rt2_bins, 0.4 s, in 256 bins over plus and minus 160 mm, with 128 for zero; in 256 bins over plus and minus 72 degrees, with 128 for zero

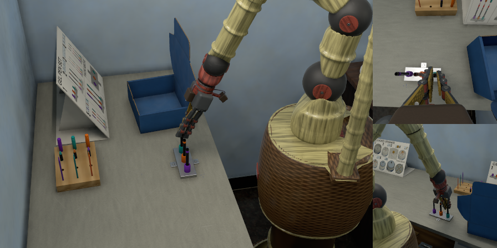R 462 -52 104, 38 12 -92, 32 -95 1, 9. Base. Camera 367 1310 1193, 5 -79 -61, -100 -6 0

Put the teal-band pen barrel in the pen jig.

0 128 128 118 128 128 128 255 128 128 128
